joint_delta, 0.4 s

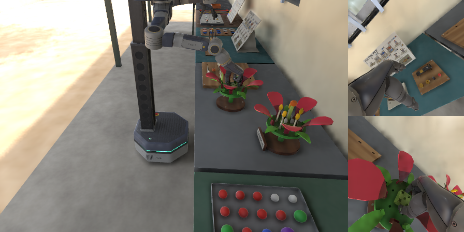R joints 87 77 -95 79 83 -45 -11, 491 -515 964, 2 -4 -100, 100 2 2, 22, tips 16 20 124, 15 70 125, 7 45 63, -10 43 56, -22 42 51. L joints -17 99 82 122 -66 -101 -102, 370 370 1112, -1 0 -100, -100 0 1, 96, tips 15 12 123, 21 -106 124, 4 -106 125, -13 -107 122, -28 -104 102. Torso joints 649. Base. Camera 272 -1591 1519, -8 81 -58, 100 9 -2

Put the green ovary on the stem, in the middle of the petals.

R498499496500491503504502t500498500i500501500m500500500r500500500l500500500 B500500500
